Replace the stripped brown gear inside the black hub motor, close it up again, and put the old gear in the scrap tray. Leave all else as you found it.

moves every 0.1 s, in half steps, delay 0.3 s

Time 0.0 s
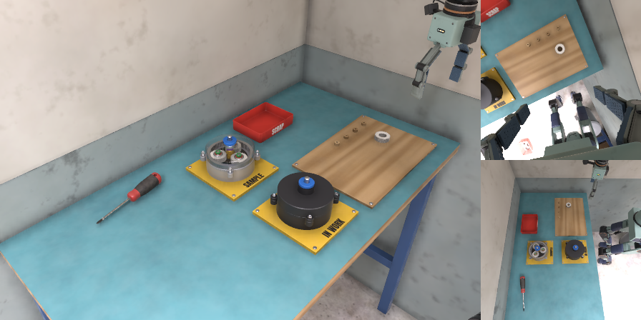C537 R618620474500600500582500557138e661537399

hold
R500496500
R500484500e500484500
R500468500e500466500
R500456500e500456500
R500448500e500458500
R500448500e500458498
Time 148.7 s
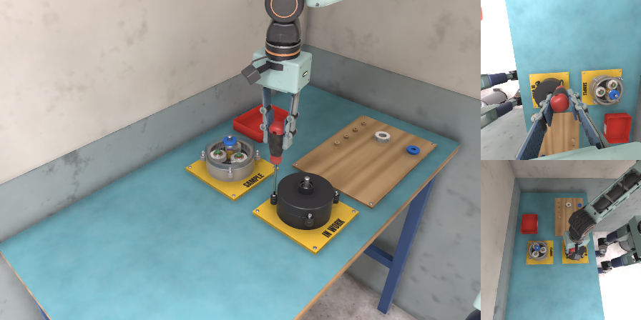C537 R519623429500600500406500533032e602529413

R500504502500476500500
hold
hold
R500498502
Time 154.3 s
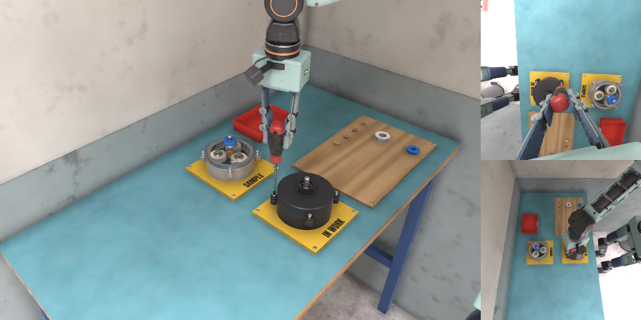C537 R519622429500600500403500524032e603529413

R500506502500476500500
R500506502
hold
R500504502
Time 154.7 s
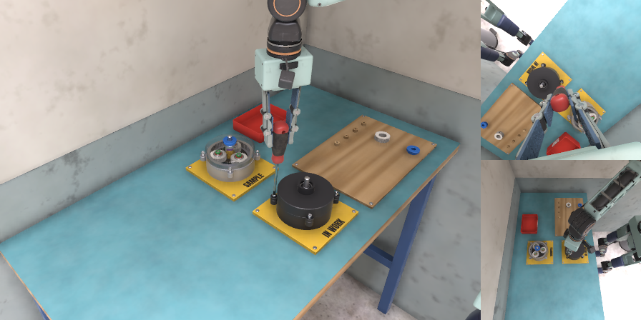C537 R520622429500600500404500473032e604531417

R500498502
R500490500500508500500
R498490498502548500500
R498494496502590500500
R496498498500610500500e488488474
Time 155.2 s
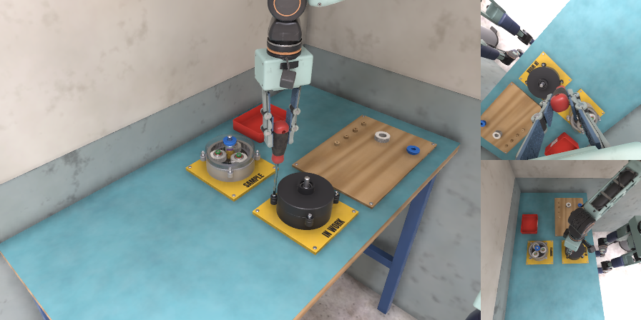C537 R520622429500600500404500473032e605531417

R496498500500614500500
R498500500500616500500
R496498498500614500500
R496498500500614502500
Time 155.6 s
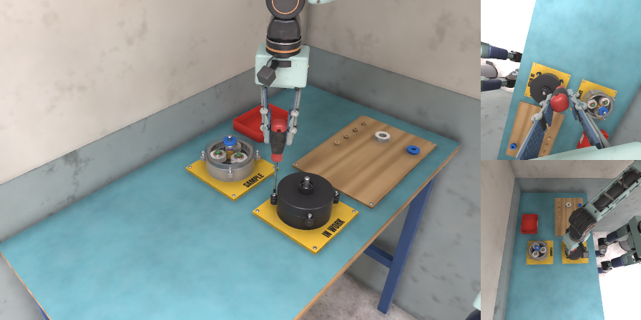C537 R519621429500600500407500537032e602528411

R496498504500616502500
R498500504500616500500
R498500504500614500500
R498498502500614500500e492494484
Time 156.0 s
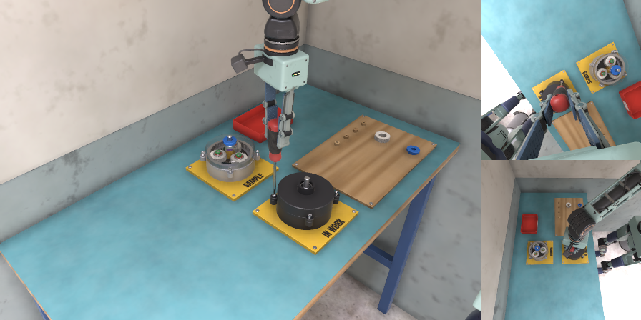C537 R519621429500600500467500595032e599525405

R500498502500614500500
R502500504500614500500
R502500504500614502500
R502498504500614502500
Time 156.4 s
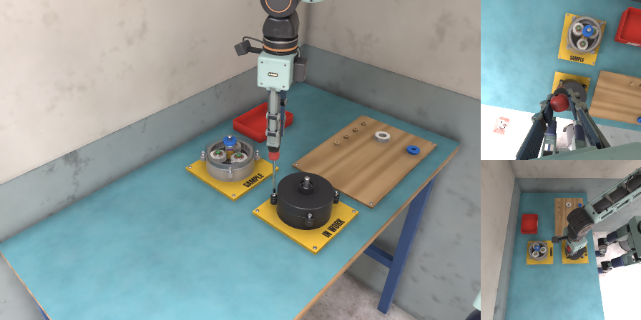C537 R518621429500600500550500587032e597524401

R504498502500616500500
R504500502500616500500
R504500502500614500500
R504500500500614500500
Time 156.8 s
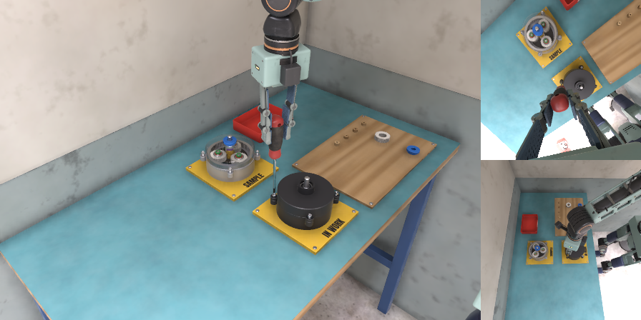C537 R519621430500600500598500519032e595523396

R504500500500614500500
R504500500500614500500
R504498498500608500500
R502500498500566500500
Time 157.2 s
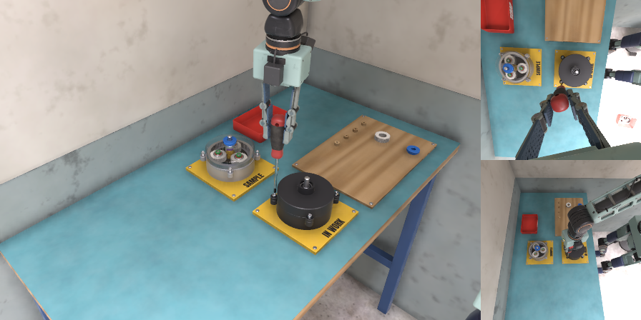C537 R520621431500600500579500439032e593522391

hold
R500502500500504500500
R500504500
R500508500
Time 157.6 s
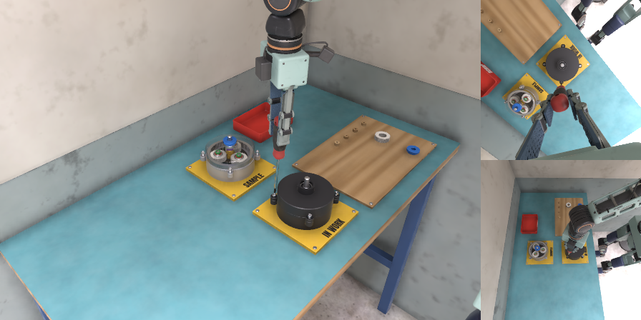C537 R520621430500600500528500404032e592522389

R500510500500492500500
R500508500500452500500e506502516
R498504502500410500500e510504524
R496504502500388498500
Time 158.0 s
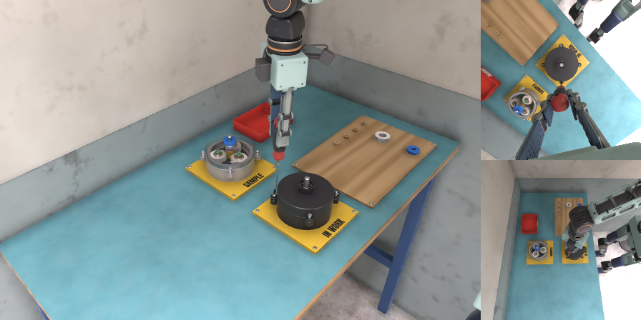C537 R520622430500600500528500404032e592522389

R496504502500386498500
R496504500500384500500
R498504500500384500500
R496504498500386500500
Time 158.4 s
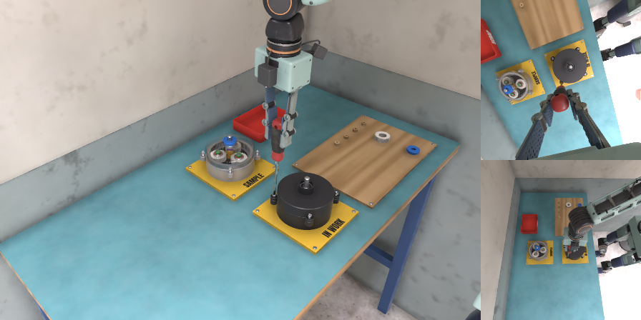C537 R519623431500600500581500441032e593523393

R496504498500384498500
R498504498500384498500
R500504498500386500500e512506530
R500504498498384500500
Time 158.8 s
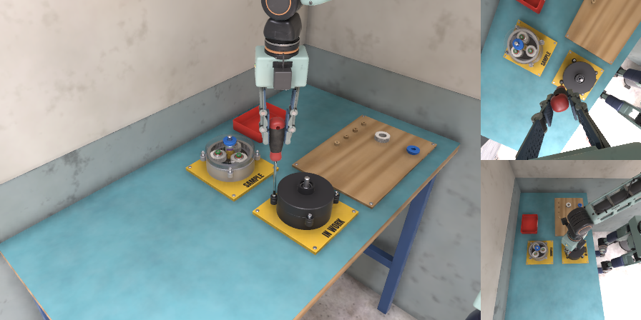C537 R519623430500600500597500522032e595524397

R500504498498386498500
R500504496500382498500
R504504496500384500500
R504504498500384500500
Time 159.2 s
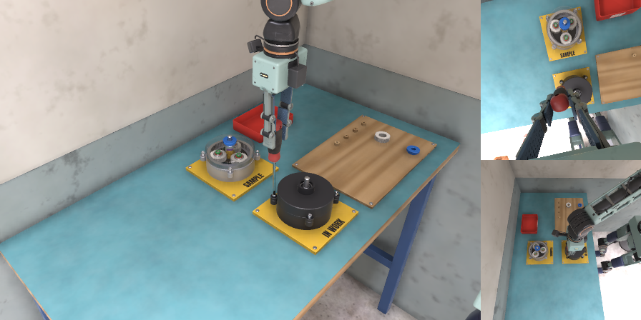C537 R518623430500600500547500588032e597525403

R504504500498386498500
R504504500500384498500e512514534
R504504502500382498500
R504504502500384500500
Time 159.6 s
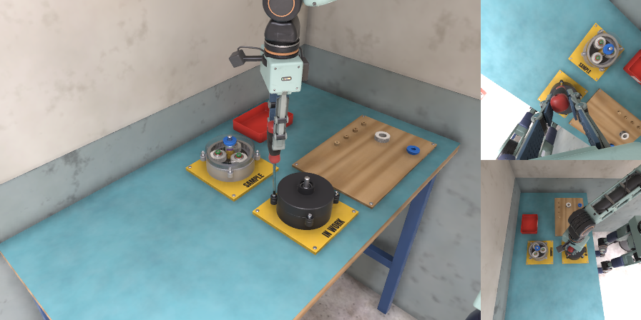C537 R519622429500600500465500594032e600526407

R504506504500386498500
R504506504500386498500
R504506506500392500500
R502506504500430500500
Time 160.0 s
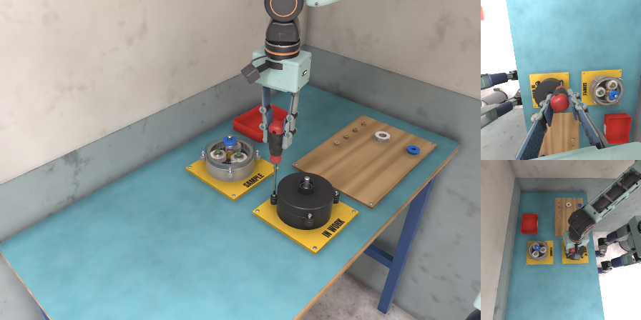C537 R519622429500600500406500534032e603529414

hold
R500506502
hold
R500504502
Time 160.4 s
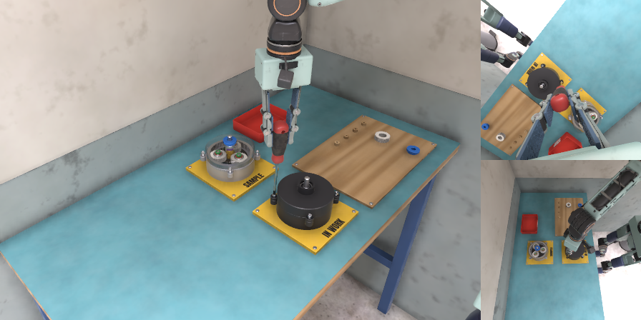C537 R520622429500600500404500473032e604531418

R500498502
R500490502500508500500
R500490500502546500500
R498494498502588500500e492486478
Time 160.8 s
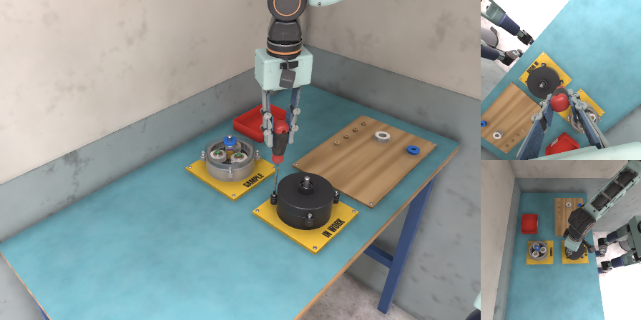C537 R520622429500600500404500473032e604531418

R496498496500610500500
R496500498500614500500
R496498500500616500500
R496498500500614502500
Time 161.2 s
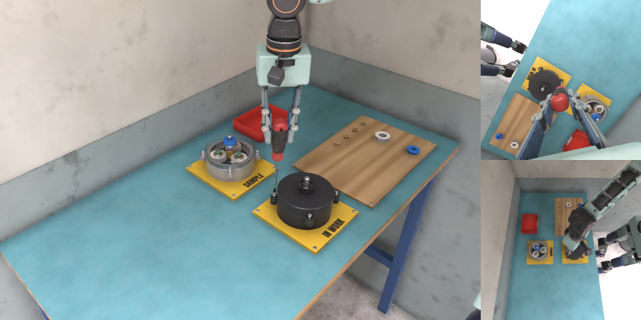C537 R520621429500600500401500516032e603529414

R498498502500614502500
R498500502500616500500
R496500502500614500500
R496500502500616500500
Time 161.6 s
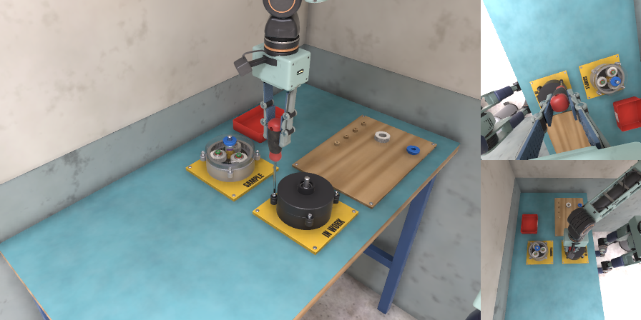C537 R519621429500600500448500586032e600526407

R500498504500614500500e492496482
R502498504500614500500
R502500504500614502500
R500500502500614502500
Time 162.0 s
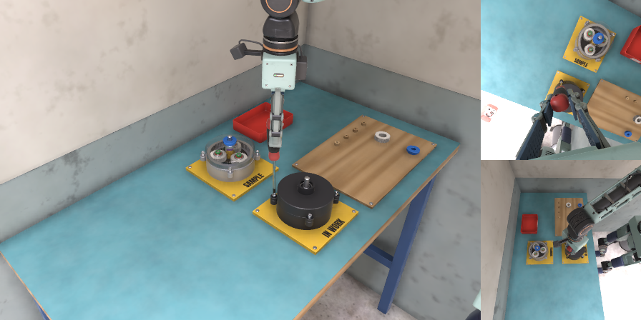C537 R518621429500600500531500595032e598524402

R502498502500614500500
R504498502500612500500
R504500502500614500500
R504500502500616500500
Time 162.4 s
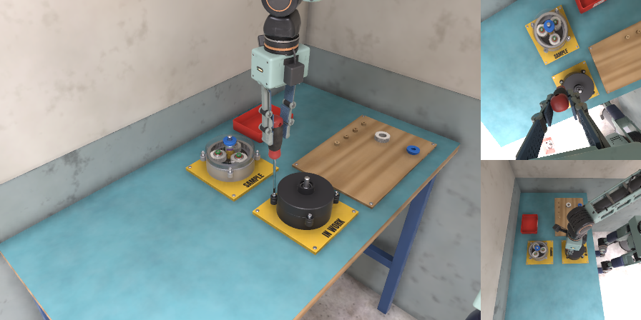C537 R519621430500600500592500539032e596523397

R504500502500614500500
R504498500500614500500
R504498498500612500500e498496486
R504500498500606500500
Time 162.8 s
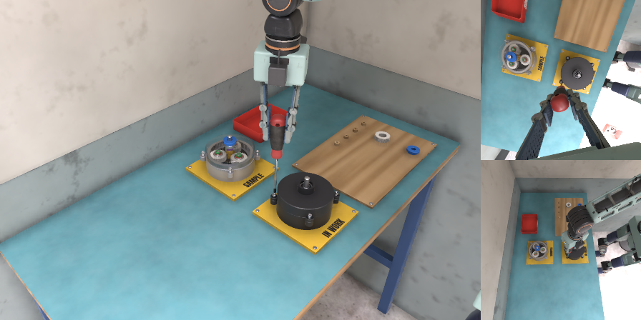C537 R519621431500600500590500456032e594522393

R502502498500566500500
R500500498500524500500
R502502500
R502504502
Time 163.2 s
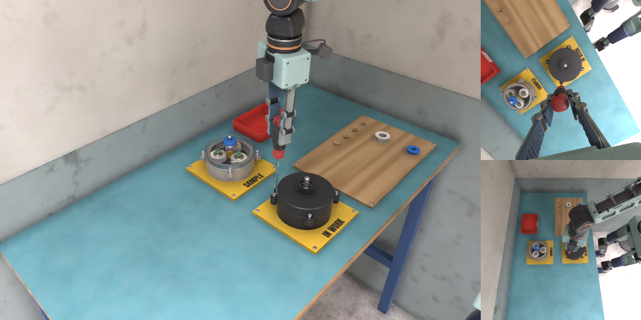C537 R520621431500600500532500405032e593522390

R500508500500500500500
R500510500500492500500
R498508500500452500500
R498504502500410500500
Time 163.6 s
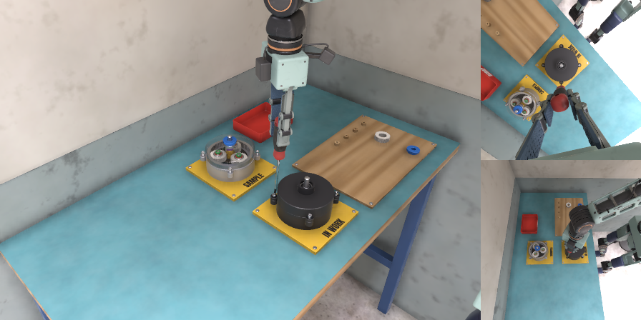C537 R520622430500600500528500404032e593522390

R496504502500392498500
R496504502500386498500
R496504500500382500500
R498504500500386500500
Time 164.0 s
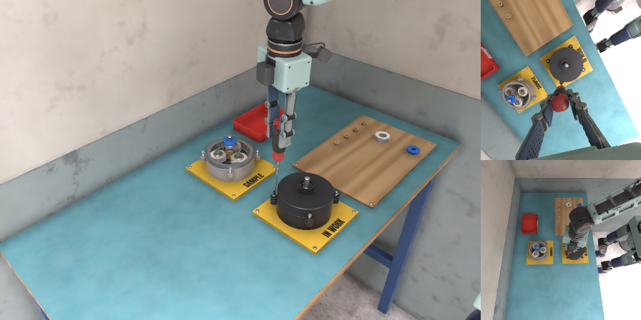C537 R520623431500600500566501425032e593522392

R496504498500384500500
R496504498500386498500
R498504498500384498500e510508528
R500504498500386500500
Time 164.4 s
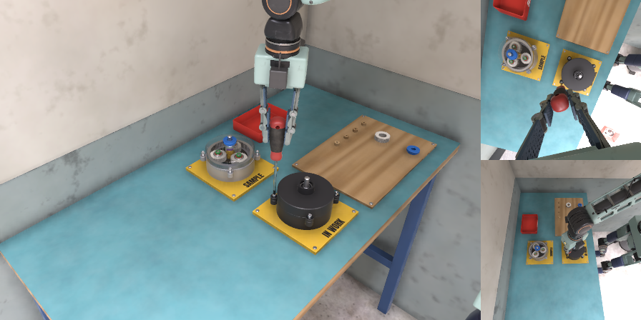C537 R519623430500600500600500501032e595523397

R500504498500386500500
R500504498500386498500
R500504496500382498500
R502504498500386498500
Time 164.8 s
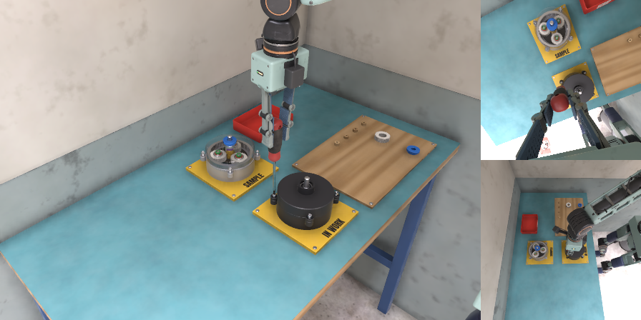C537 R519622430499600500565500576032e597524401

R504504498500386498500e512512530
R504504500500386498500
R504504502500386498500
R504506502500384498500
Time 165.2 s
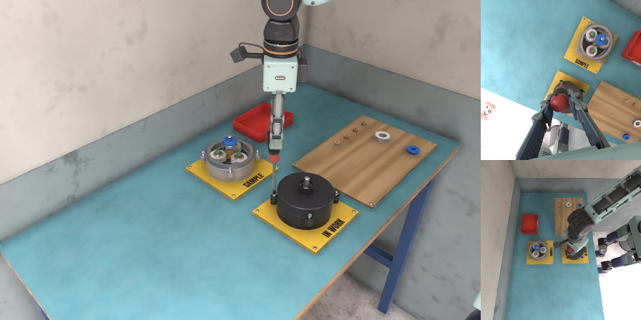C537 R518622429500600500484500599032e600526407

R504506502500384500500
R506506504500384500500
R504506504500386500500e514520536
R502506504502394498500
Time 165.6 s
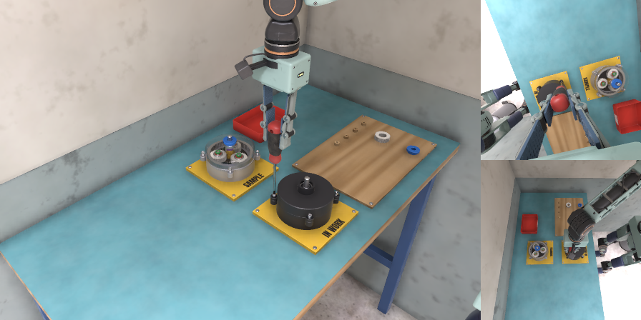C537 R519622429500600500415500553032e602528412

R502506504502430500500
R502506504500474500500
hold
hold
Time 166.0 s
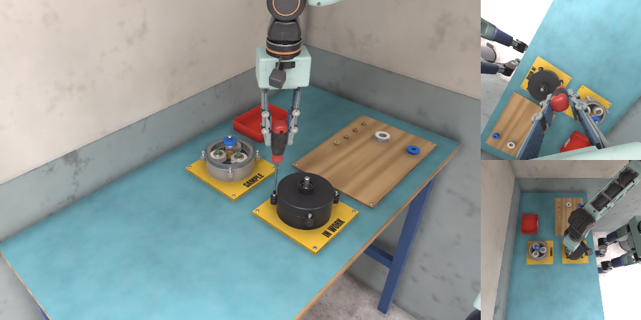C537 R520622429500600500403500477032e605532418

R500498500
R500490500502508500500
R498490500502548500500
R496494498500590500500
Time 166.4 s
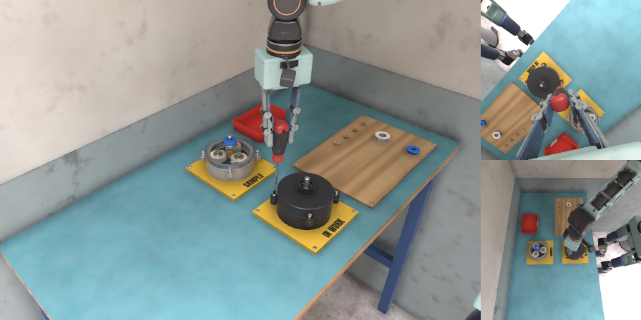C537 R520622429500600499404500472032e605532418

R496498496500610500500
R498500498500612500500
R498498500500612500500e490488476
R496498502500614500500
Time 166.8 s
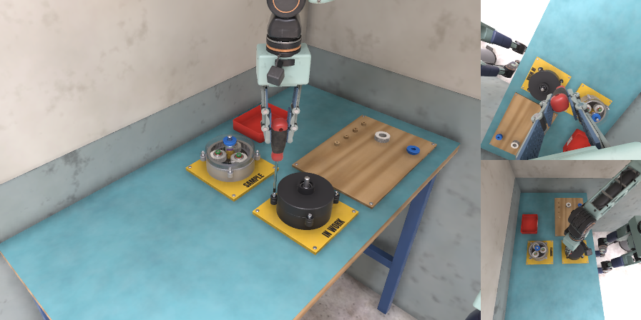C537 R519621429500600500402500518032e603529413

R496500502500616500500
R496500500500616502500
R498498502500612502500
R500498502500612500500
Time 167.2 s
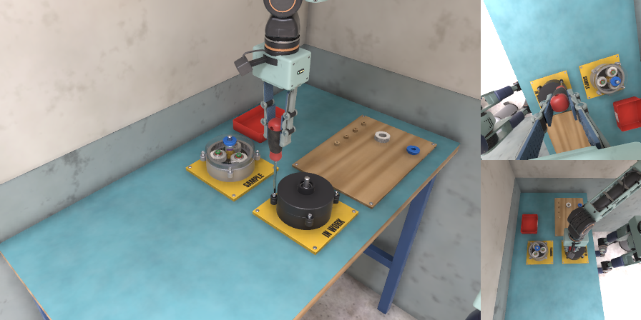C537 R519621429501600500449501586032e600526408

R498498502500616500500
R498498502500614500500
R500500504500614500500e492496486
R502500504500614500500
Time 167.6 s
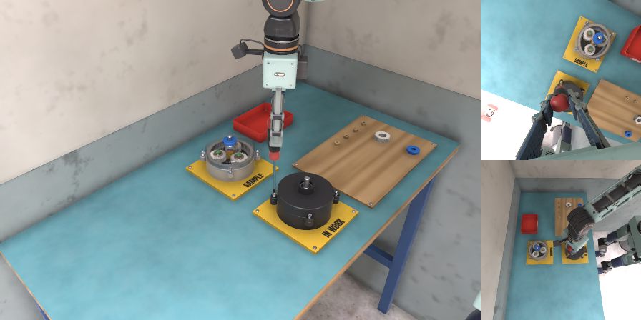C537 R518621430500600500531500595032e598524402

R504500504500614500500
R504498500500614502500
R504500500500614502500
R504500502500614500500
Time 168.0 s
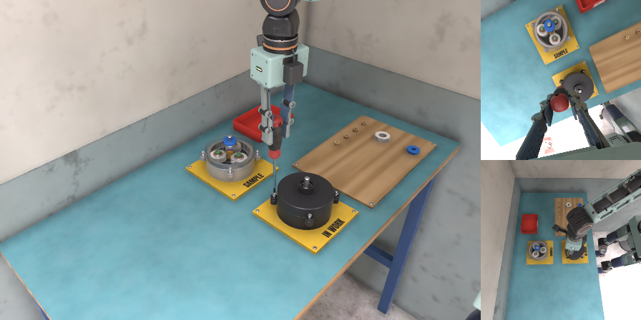C537 R519621430500600500592500539032e596523398

R502498502500614500500
R504498500500612500500
R506500498500612500500
R504500498500608500500
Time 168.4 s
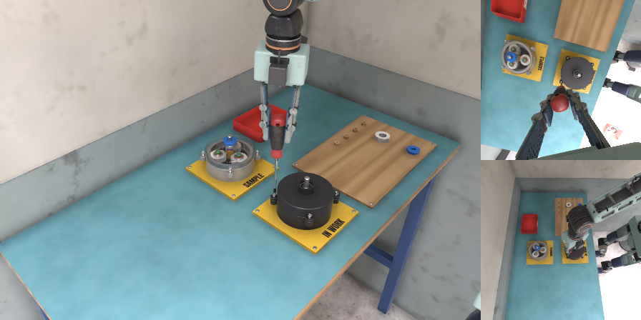C537 R519621431500600500590500455032e594522393

R502500498500568500500
R500500500500524500500
R500502500
R500504500
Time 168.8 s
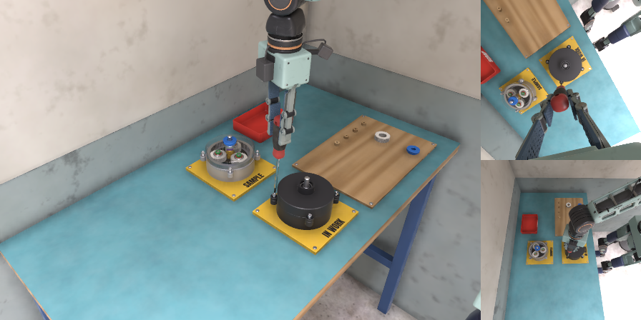C537 R520621430500600500532500405032e593521389

R500508500
R500512500500492500500
R500508500500452500500
R498504502500410500500e508504524
